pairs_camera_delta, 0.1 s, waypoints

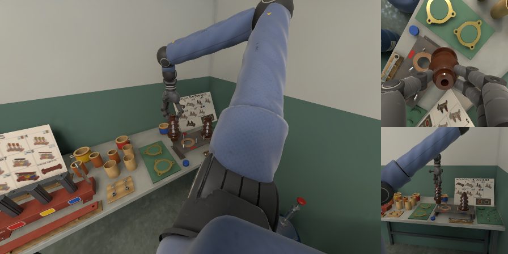R -115 -65 830, -1 84 54, -90 -24 36, 36, tips 0 -32 176, 15 27 178, -15 27 178. Base. Head -68 32. Camera 640, 0 -85 -53

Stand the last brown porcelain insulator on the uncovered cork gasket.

position x=+85 y=+3 z=-9 rotation rx=-0.5 ry=-0.4 rz=-0.4 grip=-15 thumb thumb_x=+0 thumb_y=+27 thumb_z=-11 index index_x=+0 index_y=-22 index_z=-8 middle middle_x=+0 middle_y=-23 middle_z=-8 | base forward=+0 left=+0 turn_left=+0.0 | head pan=+0.2 tilt=+0.0
